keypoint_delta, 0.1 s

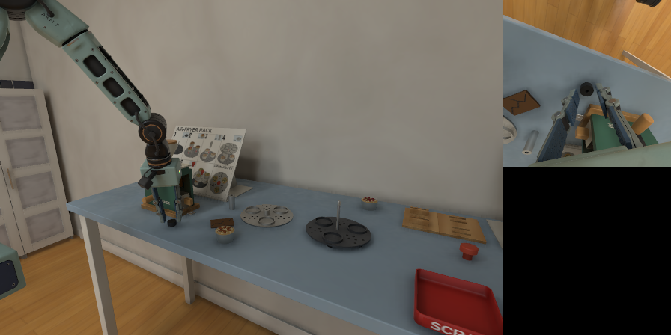R -256 331 740, -2 97 26, -100 0 -7, 36. Base. Camera 373, -1 25 97, 100 2 0

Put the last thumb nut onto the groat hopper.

R500515500496500500505500501 B500500500
